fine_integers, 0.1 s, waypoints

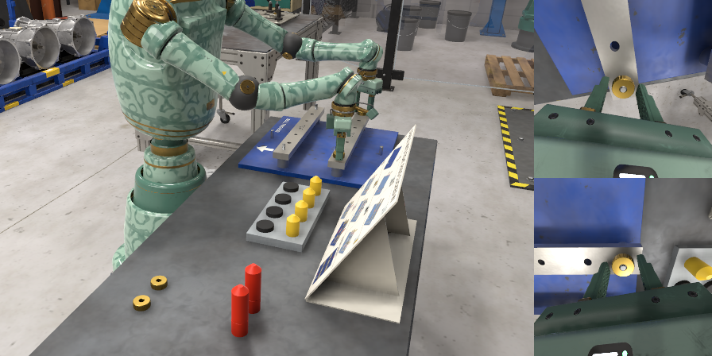R 587 -54 90, 0 0 -100, 21 -98 0, 45. L 592 356 89, 0 -1 -100, -90 43 0, 45. Base. Camera 813 -1509 713, -26 86 -44, 95 31 3
58680,-5365,8966,-31211,-3299,1,4494,59210,35622,8942,16774,-26514,57,4497,0,0,0

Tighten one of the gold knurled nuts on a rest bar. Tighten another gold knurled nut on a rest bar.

58683,-5381,8971,-28656,-12797,16,4494,59168,35593,8969,24140,-20057,70,4497,2,42,0
